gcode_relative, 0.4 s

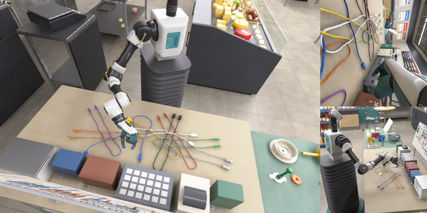R 564 -408 77, 63 -31 -71, 43 90 0, 17, tips 15 25 125, 15 69 126, 6 43 72, -10 41 64, -21 39 59. Base. Camera 1012 -443 910, -60 26 -75, 32 94 7

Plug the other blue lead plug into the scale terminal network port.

G91 G1 X20.5 Y48.8 Z-10.6 A0.0 B-0.1 C1.3 S16.8
M100 (middle) 0.0 -0.1 1.3
M100 (ring) 0.0 -1.0 1.5
